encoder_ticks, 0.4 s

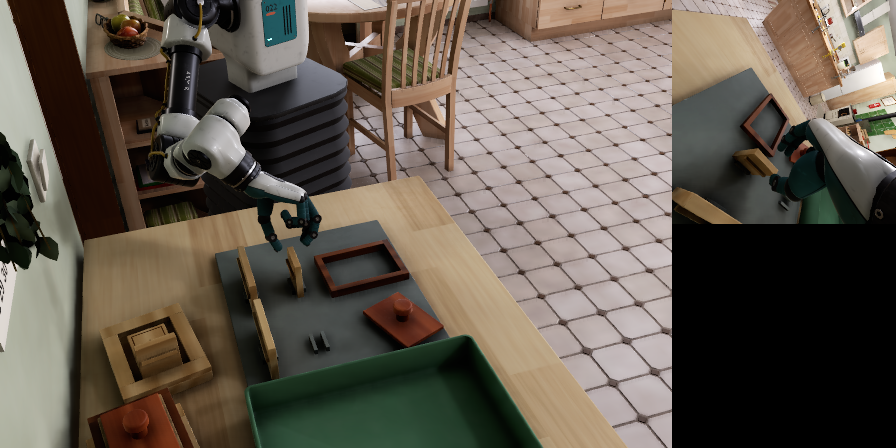R joints 34 30 101 61 -97 -62, 549 -305 955, 32 -10 -94, 28 96 0, 35, tips 15 22 124, 23 72 125, 6 72 125, -10 40 66, -21 39 59. Torso joints 327. Base. Camera 1446 -819 1679, -68 47 -56, 59 80 -5
2439,2392,3195,2740,945,1345,35,15,22,124,23,72,125,6,72,125,-10,40,66,-21,39,59,327,0,0,2048

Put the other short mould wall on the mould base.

2404,2381,3179,2720,984,1309,34,15,22,124,23,72,125,6,72,125,-10,40,66,-21,39,60,327,0,0,2048
